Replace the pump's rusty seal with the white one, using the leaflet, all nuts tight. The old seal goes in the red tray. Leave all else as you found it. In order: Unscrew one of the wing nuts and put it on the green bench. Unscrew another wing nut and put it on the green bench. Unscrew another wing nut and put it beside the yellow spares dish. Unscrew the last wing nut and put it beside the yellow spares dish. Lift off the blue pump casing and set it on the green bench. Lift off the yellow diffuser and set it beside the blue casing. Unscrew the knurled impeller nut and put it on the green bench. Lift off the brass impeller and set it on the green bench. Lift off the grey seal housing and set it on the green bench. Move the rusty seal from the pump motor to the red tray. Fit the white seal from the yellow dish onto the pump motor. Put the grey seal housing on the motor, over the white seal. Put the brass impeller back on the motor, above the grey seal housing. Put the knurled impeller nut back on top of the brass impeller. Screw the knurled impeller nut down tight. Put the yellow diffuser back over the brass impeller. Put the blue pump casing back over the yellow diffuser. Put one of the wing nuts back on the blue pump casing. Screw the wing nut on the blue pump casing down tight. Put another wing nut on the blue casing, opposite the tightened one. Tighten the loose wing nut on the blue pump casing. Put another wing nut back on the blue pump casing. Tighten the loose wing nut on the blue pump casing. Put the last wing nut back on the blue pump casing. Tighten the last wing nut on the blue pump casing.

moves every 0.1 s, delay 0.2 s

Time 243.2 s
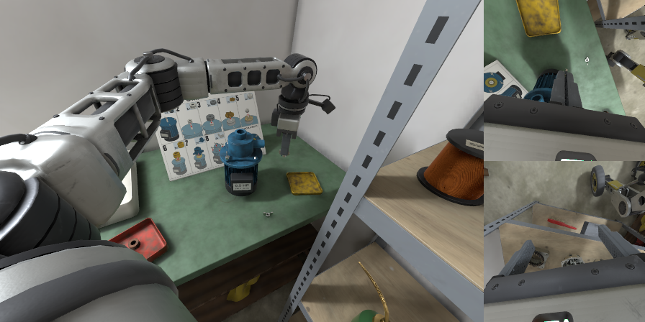C539 R587618148500600500421500562110e566497128 L529576359500600500479500402002e462524336 E539539

L447475532500456501500
L444486533500456501500e469495494
L445497533500456500500e472498494
L455514527500459500500
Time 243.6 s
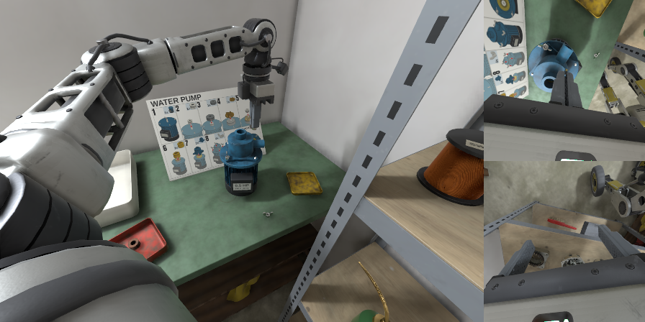C539 R587618148500600500421500562110e566497128 L506563372500600500544500410002e447519334 E539539

L468528519501466501500
L483532510501480501500
L495526504500493500500
L500519500
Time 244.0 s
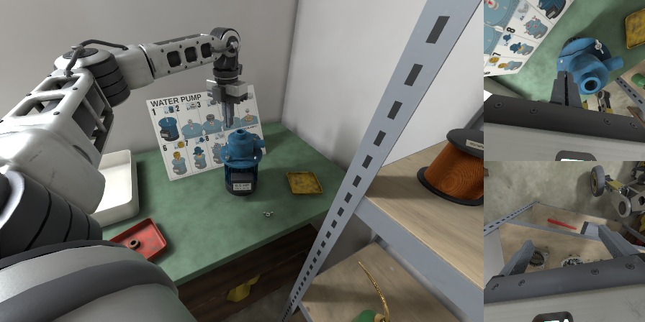C539 R587618148500600500421500562110e566497128 L489571382500600500585500447002e438521332 E539539

L501513499
L500507500
hold
hold
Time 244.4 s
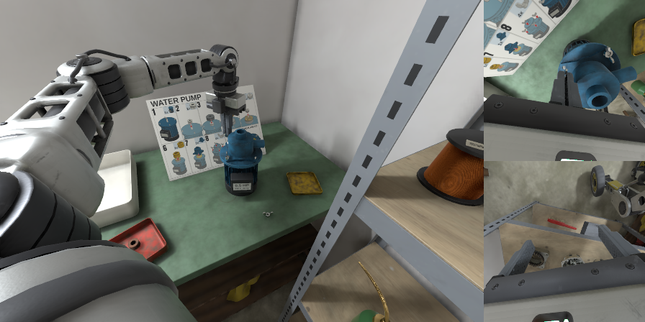C539 R587618148500600500421500562110e566497128 L488578382500600500586500449002e436524332 E539539

hold
L500506500
L501511500
L500511500
L500508500
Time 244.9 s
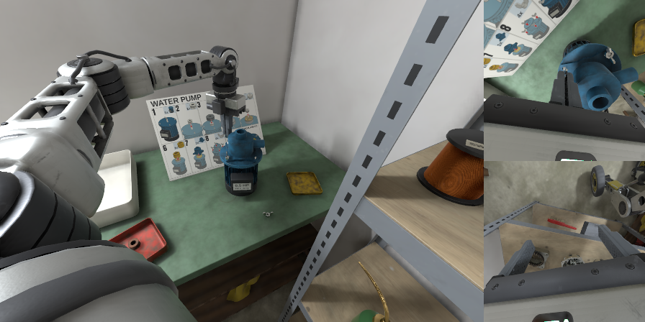C539 R587618148500600500421500562110e566497128 L488579382500600500586500449002e436525332 E539539

L500507500
L500506500500502500500
L500503500500512500500
L500501500500520500500
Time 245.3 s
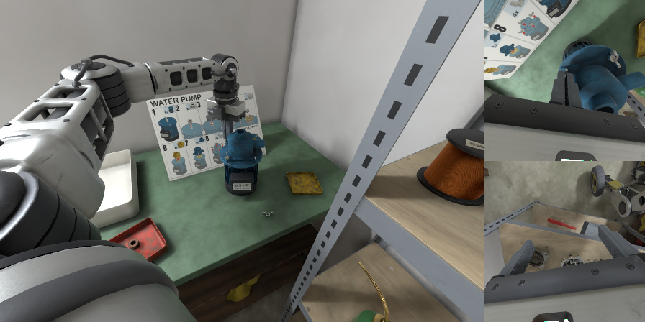C539 R587618148500600500421500562110e566497128 L488583382500600500586500449002e437526332 E539539

L500499500500516500500
L500498500
hold
L500497500
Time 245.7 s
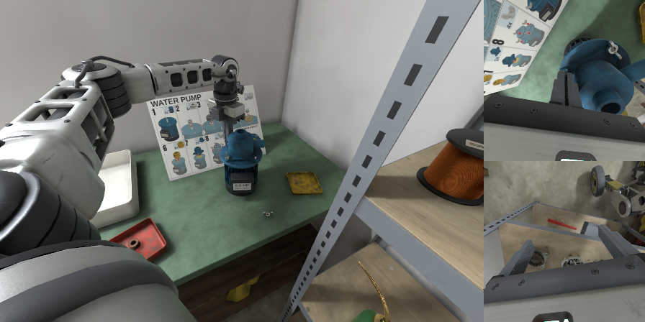C539 R587618148500600500421500562110e566497128 L488584382500600500574500433002e437527332 E539539

hold
hold
L500497500500500500510
L500497500500500500507
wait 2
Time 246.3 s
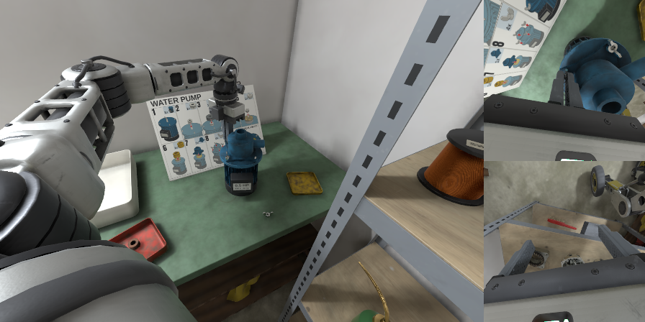C539 R587618148500600500421500562110e566497128 L488583382500600500574500432011e436527332 E539539

L499502500497500497500
L499504501492500491500
L498504501491500490500
L499502501495500495500
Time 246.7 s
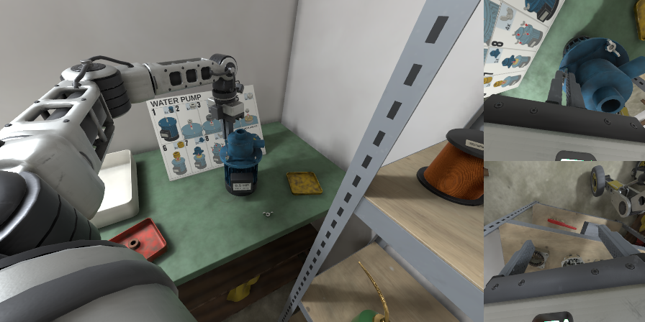C539 R587618148500600500421500562110e566497128 L488583382504600497573495432008e436527332 E539539

L499501500499500499514
L499500500500500500500
hold
L501500500
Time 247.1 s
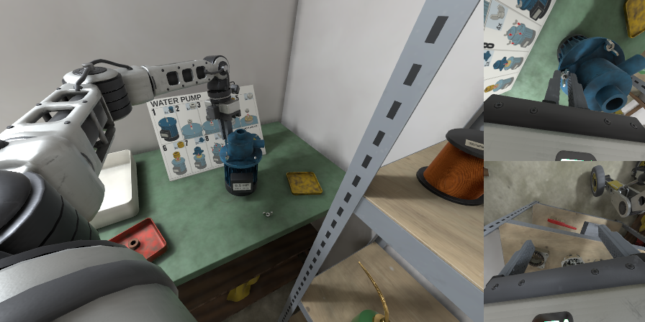C539 R587618148500600500421500562110e566497128 L488584382511599490573485433023e436528332 E539539

L495500497501500501500
L484501492502500503500
L478500496505500505500
L480499511508500508500
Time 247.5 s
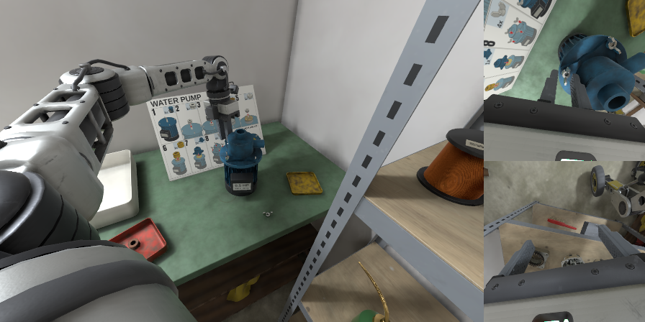C539 R587618148500600500421500562110e566497128 L486584381510599491573486433022e435528332 E539539

L490499521507500508500
L507500523
L518501519500500500504
L521501514498500498500
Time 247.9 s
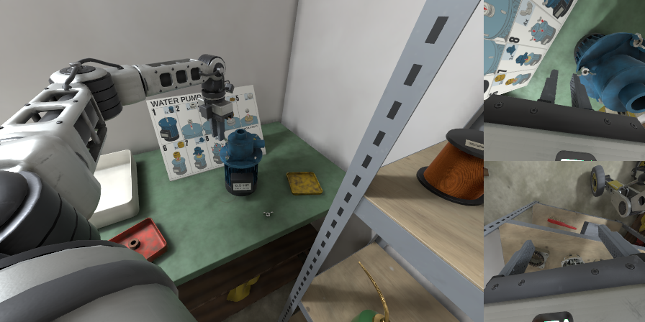C539 R587618148500600500421500562110e567497128 L481584386501600499573499432023e433527331 E539539

L519501502496500495500
L516501487493500492500
L507501480493500492500
L495500480e479498494
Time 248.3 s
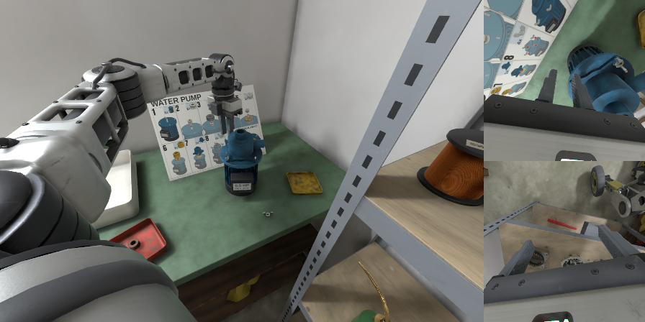C539 R587618148500600500421500562110e566497128 L488584389505600495573493432026e443528334 E539539

L485500483500500499500
L478500484501500502500
L477499495504499505500
L481499512507500509500
